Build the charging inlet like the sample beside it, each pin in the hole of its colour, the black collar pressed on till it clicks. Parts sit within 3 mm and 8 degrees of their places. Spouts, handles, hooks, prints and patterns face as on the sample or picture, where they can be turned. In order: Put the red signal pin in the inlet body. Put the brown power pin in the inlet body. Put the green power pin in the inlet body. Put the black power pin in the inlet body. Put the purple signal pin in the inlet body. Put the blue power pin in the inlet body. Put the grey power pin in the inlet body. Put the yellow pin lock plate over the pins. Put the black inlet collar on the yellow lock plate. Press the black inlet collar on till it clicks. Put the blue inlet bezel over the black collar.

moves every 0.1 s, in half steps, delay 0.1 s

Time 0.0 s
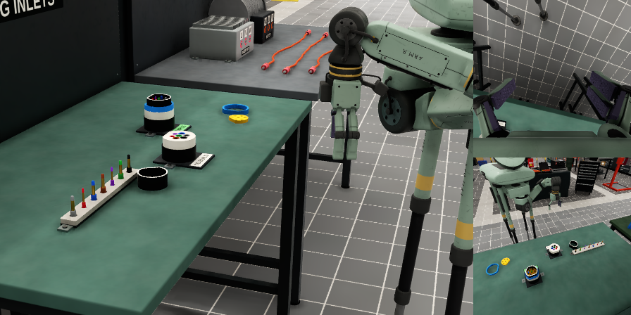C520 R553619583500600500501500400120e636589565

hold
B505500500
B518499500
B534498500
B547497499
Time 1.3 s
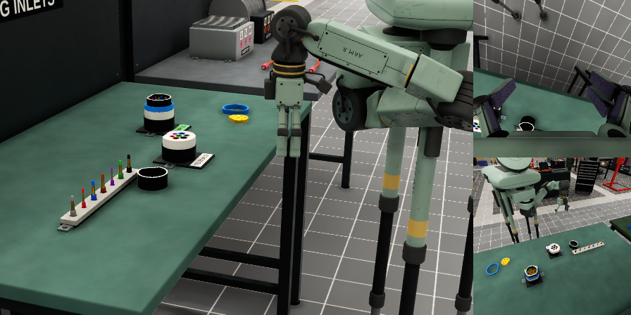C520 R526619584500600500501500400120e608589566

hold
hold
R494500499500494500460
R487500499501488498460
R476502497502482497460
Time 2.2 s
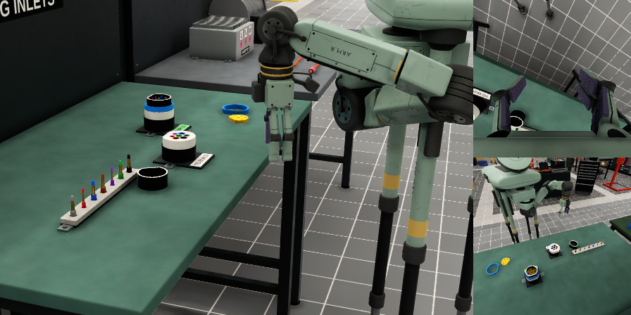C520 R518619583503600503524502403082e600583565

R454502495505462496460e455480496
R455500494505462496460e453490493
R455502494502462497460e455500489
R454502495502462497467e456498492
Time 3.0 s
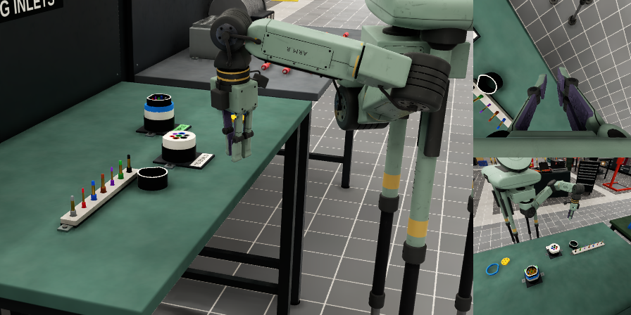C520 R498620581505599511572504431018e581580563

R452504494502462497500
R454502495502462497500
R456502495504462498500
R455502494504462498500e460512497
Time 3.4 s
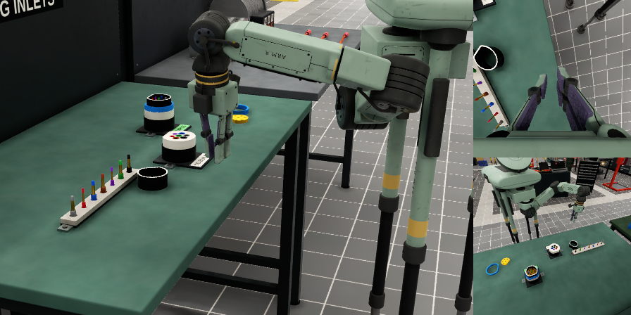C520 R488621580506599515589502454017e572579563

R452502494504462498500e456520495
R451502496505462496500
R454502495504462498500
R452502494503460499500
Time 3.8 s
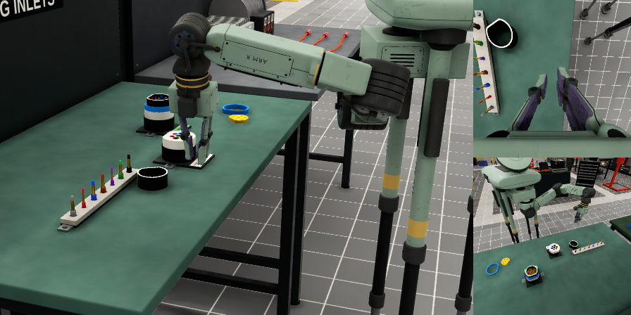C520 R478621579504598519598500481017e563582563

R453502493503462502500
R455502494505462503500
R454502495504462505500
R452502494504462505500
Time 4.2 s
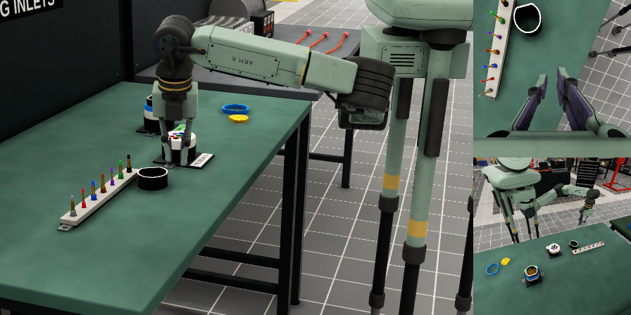C520 R468622577497597523600501510017e558581564

R452502494504462505500
R452502494504462505500
R453502493504462505500e478510501
R453502493505462503500e478520498
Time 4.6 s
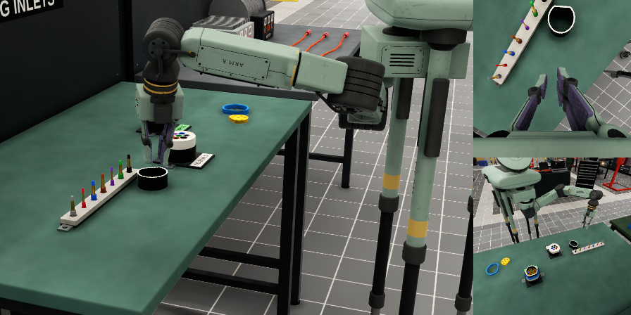C520 R458622576487596523593503537017e553582565

R455502494505462503500e477516500
R452502494504462505500e481504505
R455504494504462505500
R455504494504460505500
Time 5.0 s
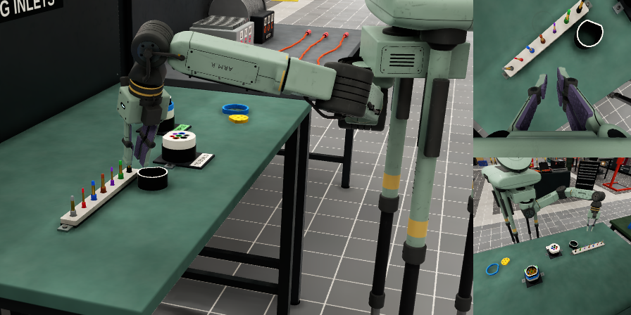C520 R448623575479595522579503561017e549584566

R455504494504460505500
R455504494505462503500
R456506495505462503500
R459508494504462505500
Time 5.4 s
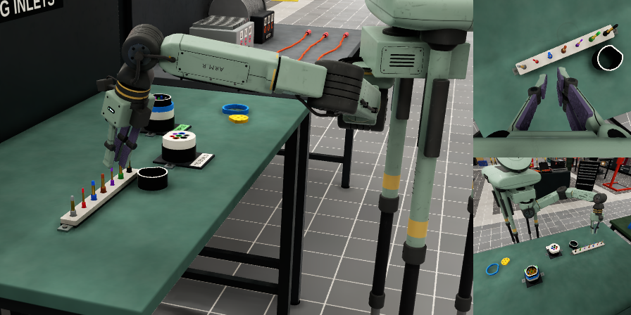C520 R438623573471594519558502581017e544583567

R461508495504462505500
R464510494502462504500
R465514495502462504500e486504503
R473516495502466504500e492516498
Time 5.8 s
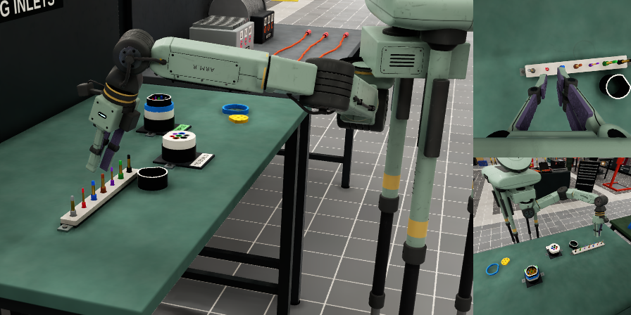C520 R430626572464593512533501594017e541583569

R480518495502470504500e498514496
R486514496502478504500
R494510499501486503500
hold
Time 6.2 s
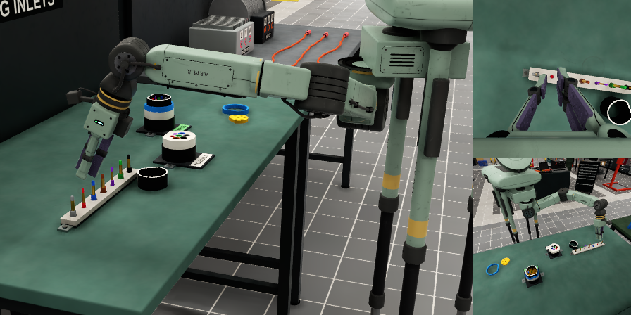C520 R426629571460592506514500599017e540585568

hold
R500500500
hold
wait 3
R502510501500498500500
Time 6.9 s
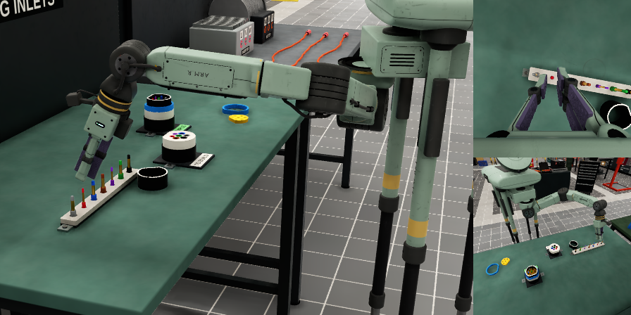C520 R426629571460591505513500599017e540585568

R503520499
R503532499
R503540499
R502538501
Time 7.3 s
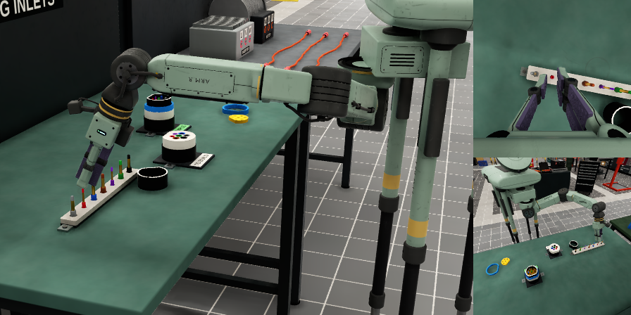C520 R427635571460591505512500599017e541587567

R500526500
R500512500
hold
hold
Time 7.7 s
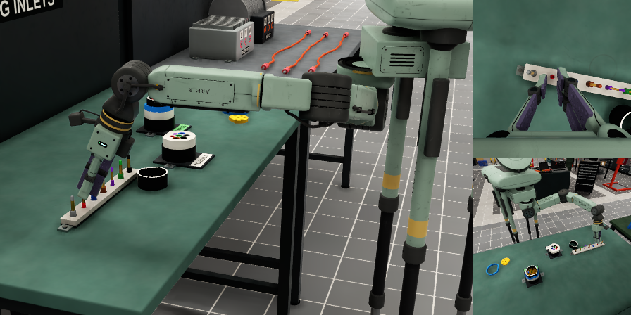C520 R427639571460591505512500599017e542588566

R502500501500500500482
hold
hold
hold
hold
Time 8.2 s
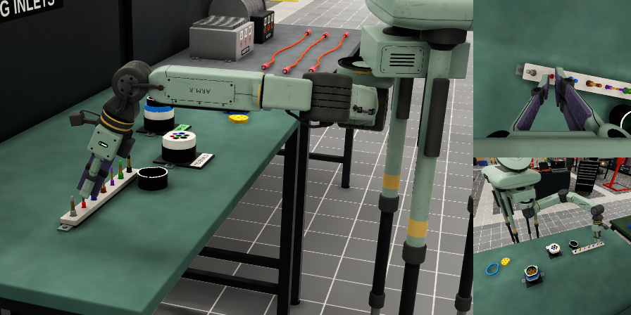C520 R427639571460591505512500599004e542588566

hold
hold
hold
hold
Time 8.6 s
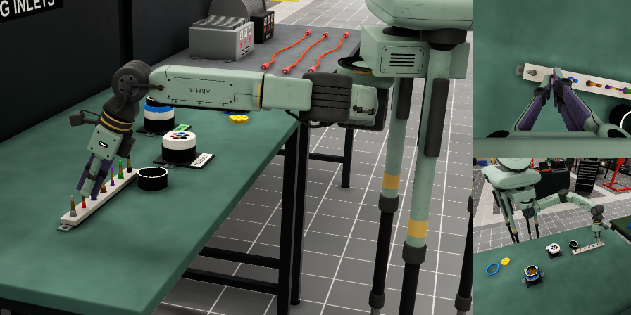C520 R427639571460591505512500599003e542588566

hold
R500488500
R499472502
R503448507500502500500
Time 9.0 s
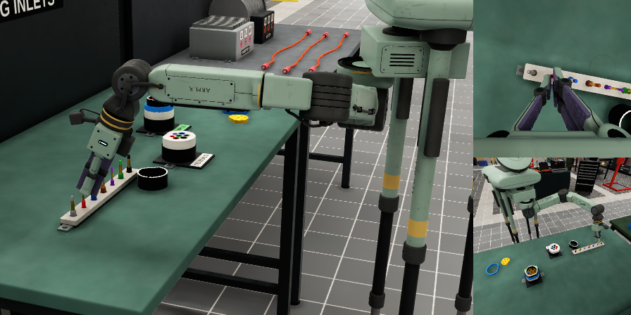C520 R427637571459591505512500599003e542588566

R507434516
R518426539500504500500e510474506
R530430563500504500500e514486499
R539448582500506500500e517502492
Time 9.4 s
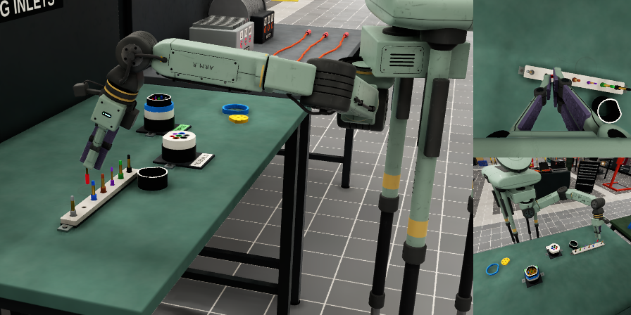C520 R430622579459591506514500599003e544582568

R543466594e519500493
R547482603501504498500e513504494
R549492605501506498500e509510494
R549496605e507502497
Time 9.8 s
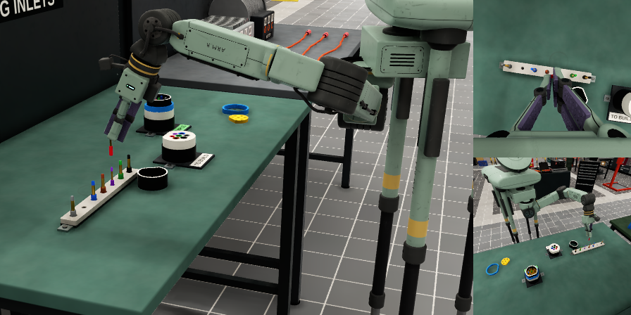C520 R440617600459591507517501598003e547583566

R549498605501504498500e503492502
R550498607501504498500e488510500
R548498606501506498500e482508503
R546500605e482492510
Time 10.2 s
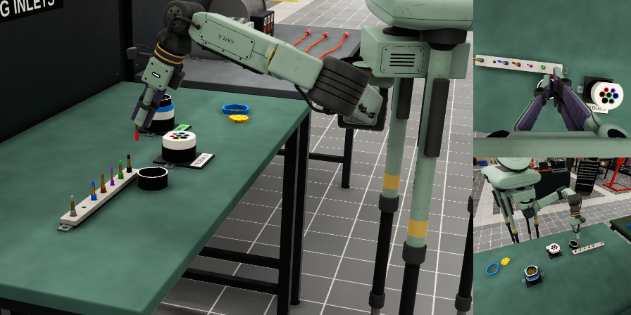C520 R450616622460591508520501598003e546583566

R549500605501504498500e480484514
R547504603501506498500e462506512
R544510597e457510514
R538520584501504498500
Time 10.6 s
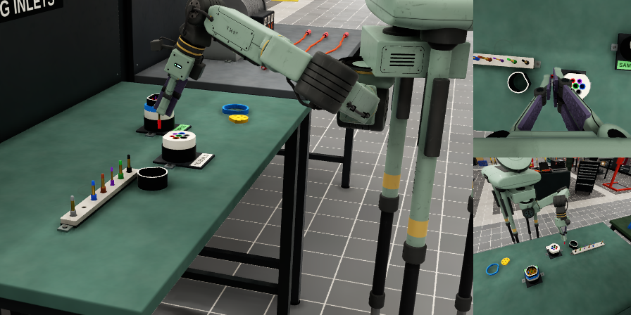C520 R460617644460591509523500597003e539583570

R528526562500504500500
R517528534
R505526510
R500516500
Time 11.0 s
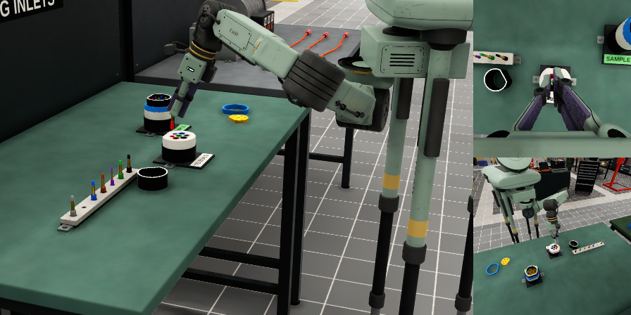C520 R465622652461591510525501597003e536582571

R500506500
hold
R500500500
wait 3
R498506499
R498510496
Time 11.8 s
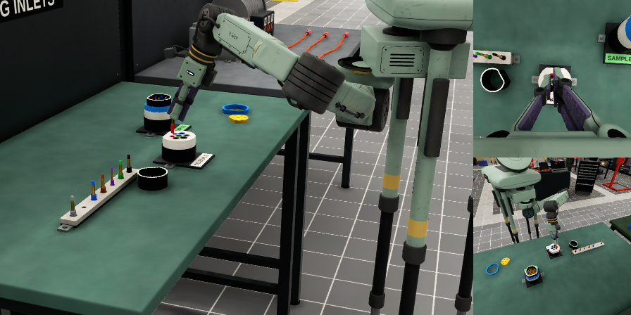C520 R464623652461591510525500597003e536583571

R498516496
R498518499
R500522500
R500526500
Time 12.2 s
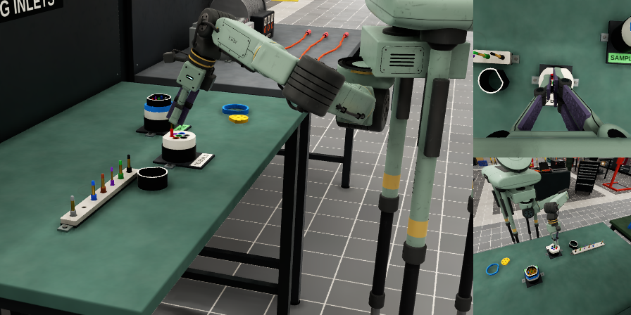C520 R464626652461591510525500597003e536584571

R500524500
R500522500
hold
hold
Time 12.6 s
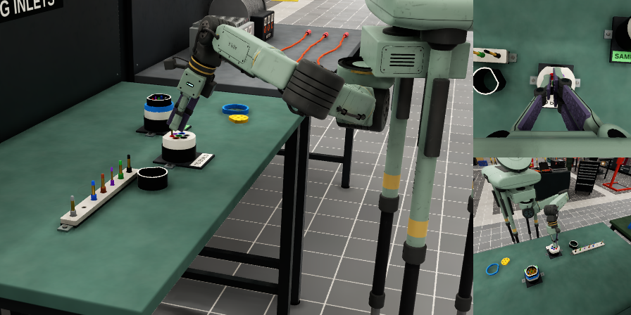C520 R464630652460591510525500597003e536586570

hold
hold
R498500499501500498510
R498500499501500498503
hold
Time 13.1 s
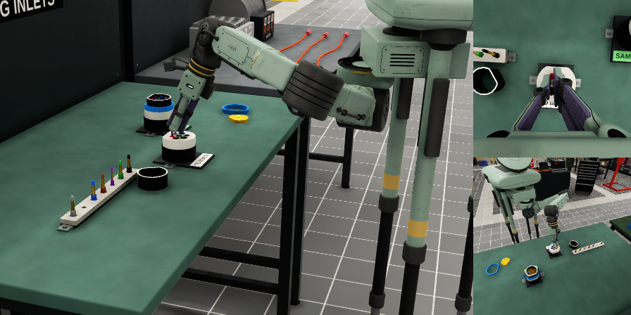C520 R464631652461591510525500597009e536586570

hold
hold
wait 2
R500488500500500500510
R501474498
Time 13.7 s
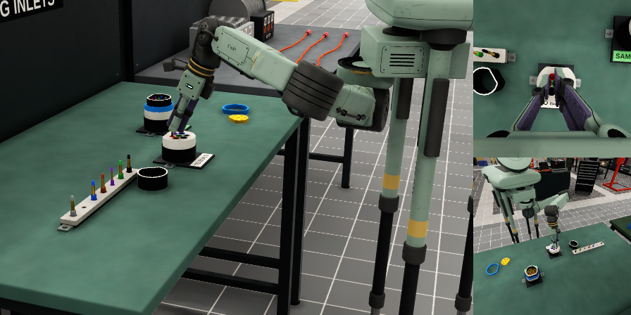C520 R464630652461592510525500597008e536586570

R496454491
R488442477
R474448454
R464464432500498500500
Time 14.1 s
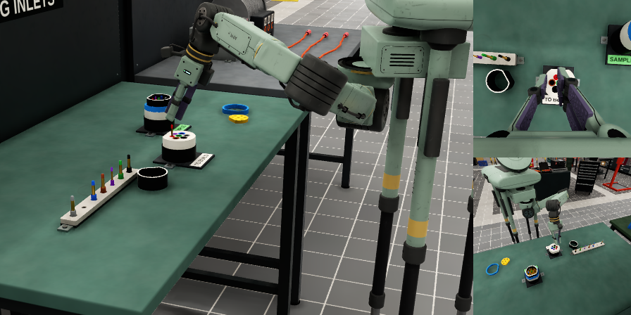C520 R462619647461592510525500597018e538583570

R455484412498498499500
R451500403499498497500
R449516403
R448522401
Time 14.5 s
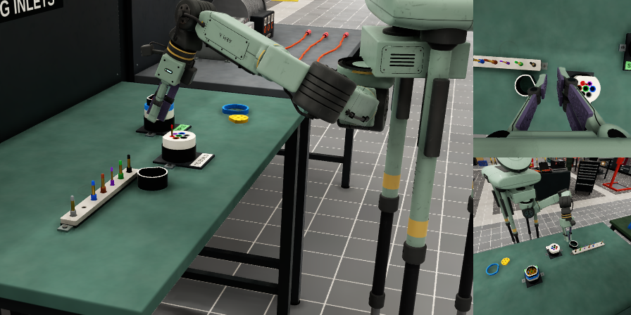C520 R452618628463592510524499597018e542588567

R450524402497498501500
R450522402
R449526403498498499500
R451530407
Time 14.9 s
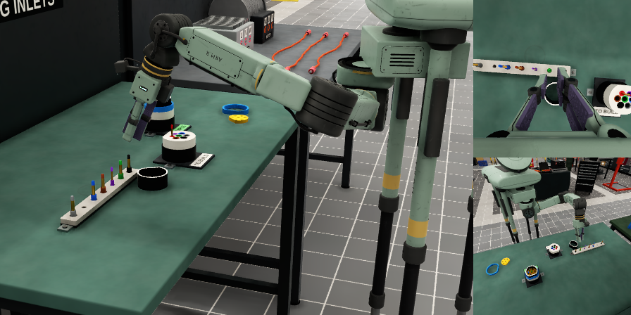C520 R441623607463592509523500597018e542593565

R456536415500498500500
R464538429
R478534456497498501500
R487526478
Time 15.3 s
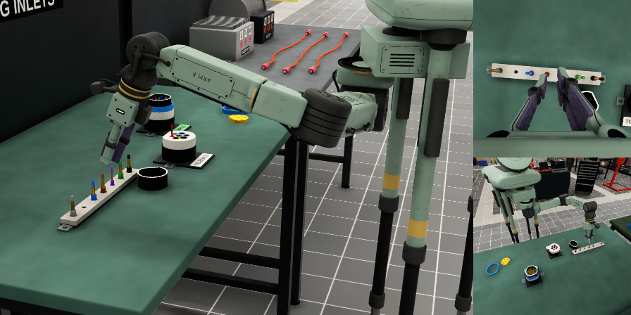C520 R434630593464593509522499597018e540598564

R495514492
hold
hold
hold
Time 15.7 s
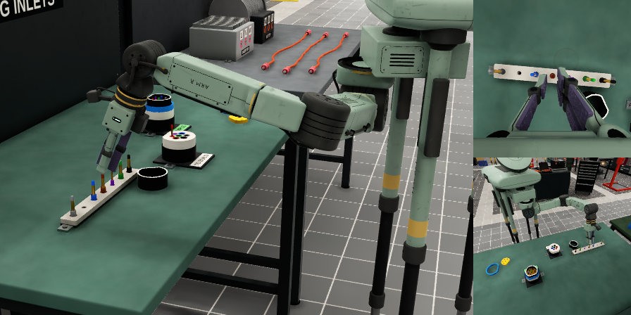C520 R433633591463593508522500598018e540599564

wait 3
R499510502
R501522503
R502528501
R500524500
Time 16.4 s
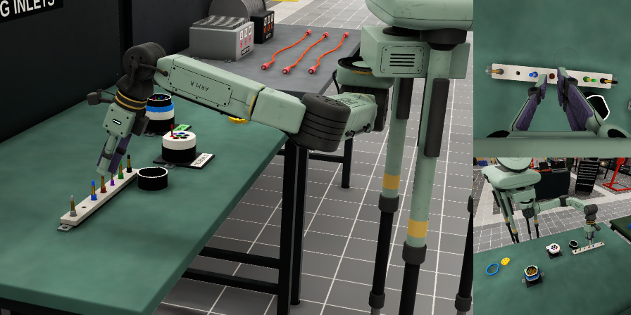C520 R433636591463593508522500598018e540601564

R500514500
hold
hold
R500500500500500500482
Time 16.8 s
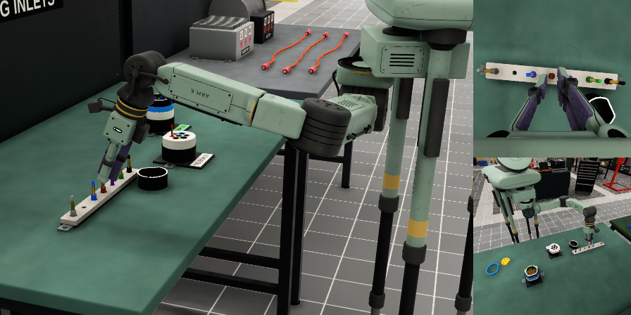C520 R433638591463593508522500598018e540602564

hold
hold
hold
hold
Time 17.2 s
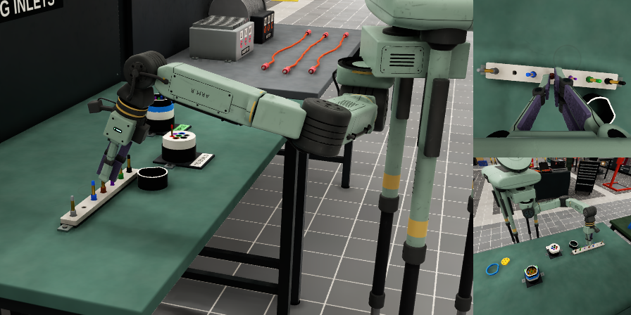C520 R433639591463593508522500598006e540602564

hold
hold
hold
hold
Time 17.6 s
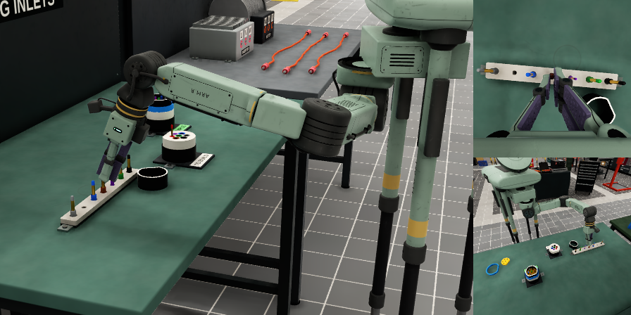C520 R433639591463593508522500598005e540602564

hold
R500486500
R500472500
R504450505500508500500
R510432515500518500500
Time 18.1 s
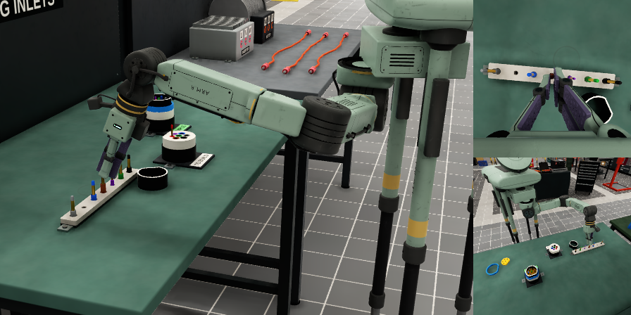C520 R433635591463593508522500597005e540599564

R522426537501526498500
R534430560501532498500
R545448581500534500500
R552468592500532500500e503498499
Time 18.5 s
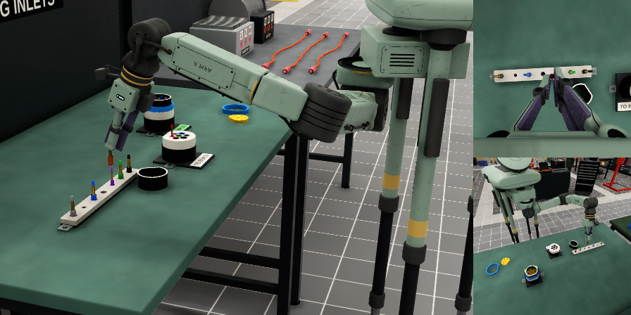C520 R438620601466593515541500591005e540594565

R556480600503530499500
R557490598503528499500
R558498601501528498500
R558500601501528498500
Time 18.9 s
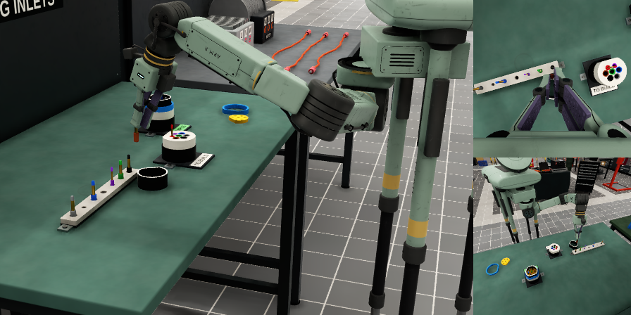C520 R450616621470593522560500580005e540594565

R556504600501528498500
R555510594503528499500
R544520578503526499500
R535528558501524498500
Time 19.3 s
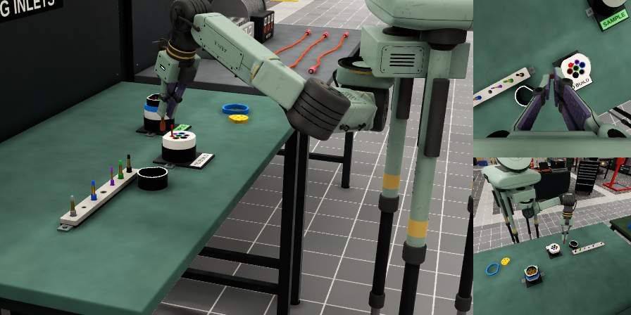C520 R461617639474593527573500568005e538594566

R518530532501516498500
R506526513
R501516503
R500508500
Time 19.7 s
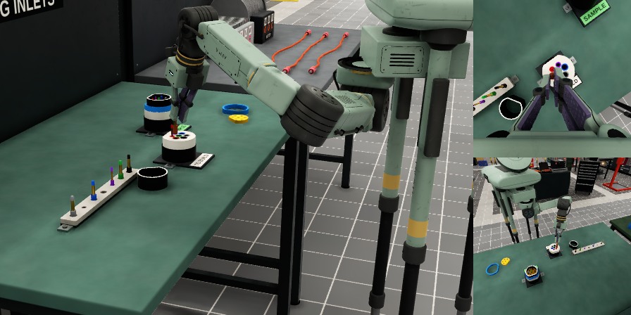C520 R465623647478593531580499559005e536598566

hold
hold
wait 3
R500504500
R500510500
